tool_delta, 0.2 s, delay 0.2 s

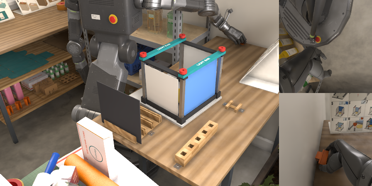R 620 811 1762, 51 79 34, 56 0 -83, 30, tips 14 13 124, 16 72 125, 7 44 69, -10 40 61, -21 40 55. L -420 1240 1687, -59 68 43, -66 -72 22, 27, tips 15 -17 124, 15 -76 126, 7 -44 74, -10 -40 66, -21 -39 59. Base. Camera 1629, -3 56 83, 100 5 0

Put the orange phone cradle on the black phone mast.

R500501465500500500485t502521497i502481495m500500495r500501495l500501497 L500500500500500500499t500500500i500501500m500500500r500500499l500500500 B500500500
